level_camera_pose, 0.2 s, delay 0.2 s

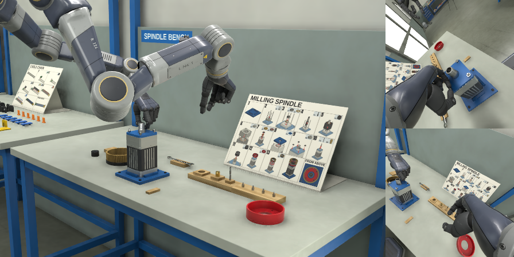R 42 230 1283, -29 94 17, 49 -1 87, 12, tips 15 28 125, 15 66 125, 6 44 74, -10 40 66, -21 39 60. L -173 371 1607, 0 100 0, -63 0 77, 0, tips 18 -35 105, 19 -56 108, 7 -45 62, -10 -43 56, -22 -42 51. Base. Camera 1382, 0 22 98, 100 -1 0
R511558571471594517549499587012t500500500i500500500m500500500r500500500l500500500 L457593652500600500437500577000t500500500i500500500m500500500r500500500l500500500 B500500500

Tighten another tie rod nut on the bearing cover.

R510557571471594517549499587011l501500500 L457593652500600500427500568007t500505500i498495500l501501501
